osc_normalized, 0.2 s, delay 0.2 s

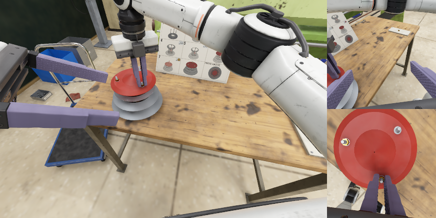R 558 20 158, 0 0 -100, 24 -97 0, 12. L 349 79 298, 21 -83 -52, -95 -29 8, 128. Base. Camera 147 -10 474, 64 -8 -76, -13 -99 0

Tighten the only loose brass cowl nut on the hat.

[0.000, 0.000, 0.000, 0.000, 0.000, -0.618, 0.86, 0.000, 0.000, 0.000, 0.000, 0.000, 0.000, -1.00, 0.000, 0.000, 0.000]
